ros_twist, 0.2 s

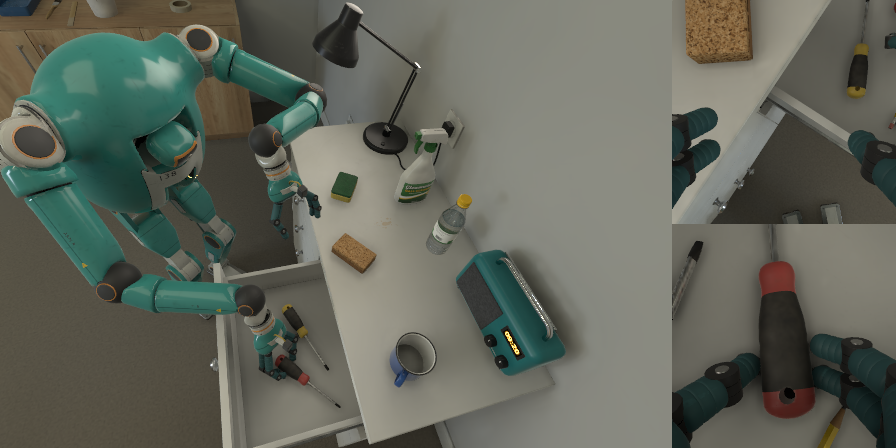R 657 -231 703, 51 -15 -85, -10 -99 12, 32, tips 0 -24 145, 12 25 146, -12 25 146. L 521 37 927, 44 -8 -89, -25 -97 -4, 85, tips 0 52 145, 12 -51 147, -12 -51 146. Camera 805 -384 1625, -23 54 -81, 86 50 9

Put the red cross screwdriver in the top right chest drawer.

right_twist: {linear: {x: 0.000, y: 0.000, z: 0.009}, angular: {x: 0.00, y: 0.00, z: 0.00}}
right_gripper: {position: 0.067}
right_thumb: {thumb_x: 0.000, thumb_y: -0.096, thumb_z: 0.001}
right_index: {index_x: 0.000, index_y: 0.075, index_z: 0.000}
right_middle: {middle_x: 0.000, middle_y: 0.075, middle_z: 0.001}
left_twist: {linear: {x: 0.000, y: 0.000, z: 0.000}, angular: {x: 0.00, y: 0.00, z: 0.00}}
left_gripper: {position: 0.085}
left_thumb: {thumb_x: 0.000, thumb_y: 0.000, thumb_z: 0.000}
left_index: {index_x: 0.000, index_y: 0.000, index_z: 0.000}
left_middle: {middle_x: 0.000, middle_y: 0.000, middle_z: 0.000}
